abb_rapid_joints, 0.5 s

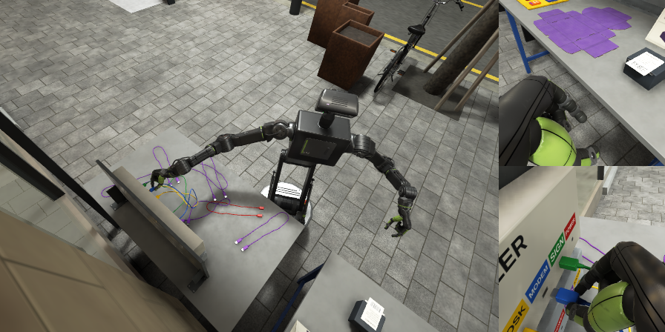R joints 33 65 -3 58 15 -70 106, 446 -810 208, 55 -29 -78, -47 -88 -1, 4, tips 17 34 124, 16 59 125, 7 46 62, -10 43 56, -22 42 51. L joints -24 47 43 122 57 -68 54, 399 454 180, 40 -44 -80, -74 -67 0, 18, tips 15 -24 125, 15 -70 126, 6 -44 74, -10 -40 66, -21 -39 59. Torso joints 458. Base. Camera 952 -283 1310, -57 -5 -82, -19 98 8
T_ROB_R: MoveAbsJ [33.1,65.0,-3.5,58.2,15.0,-70.5,105.9], vmax, fine, tool0;
T_ROB_R: g_MoveTo 3.8;
T_ROB_R: Set_thumb [16.7,33.6,124.4];
T_ROB_R: Set_index [15.6,59.2,125.5];
T_ROB_R: Set_middle [6.8,45.7,61.9];
T_ROB_R: Set_ring [-10.4,43.3,55.5];
T_ROB_R: Set_little [-22.1,42.2,50.6];
T_ROB_L: MoveAbsJ [-23.8,47.2,42.6,121.8,57.0,-67.6,54.4], vmax, fine, tool0;
T_ROB_L: g_MoveTo 18.0;
T_ROB_L: Set_thumb [14.9,-23.6,124.7];
T_ROB_L: Set_index [15.3,-69.6,125.6];
T_ROB_L: Set_middle [6.2,-43.7,74.2];
T_ROB_L: Set_ring [-9.6,-40.0,65.7];
T_ROB_L: Set_little [-21.4,-38.9,59.4];
Set_torso [458.2];
Set_base [0.0,0.0,0.0];

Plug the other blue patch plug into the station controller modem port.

T_ROB_R: MoveAbsJ [33.7,64.9,-4.0,58.0,14.8,-70.4,105.2], vmax, fine, tool0;
T_ROB_R: g_MoveTo 0.0;
T_ROB_R: Set_thumb [16.5,47.6,120.0];
T_ROB_R: Set_index [17.6,46.2,120.5];
T_ROB_R: Set_middle [6.8,45.6,62.8];
T_ROB_R: Set_ring [-10.7,43.0,55.4];
T_ROB_R: Set_little [-21.4,41.4,51.1];
T_ROB_L: g_MoveTo 17.9;
T_ROB_L: Set_thumb [14.8,-24.0,124.4];
T_ROB_L: Set_index [14.8,-69.6,125.7];
T_ROB_L: Set_middle [5.9,-43.7,74.7];
T_ROB_L: Set_ring [-10.4,-40.0,65.7];
T_ROB_L: Set_little [-21.1,-38.9,60.2];
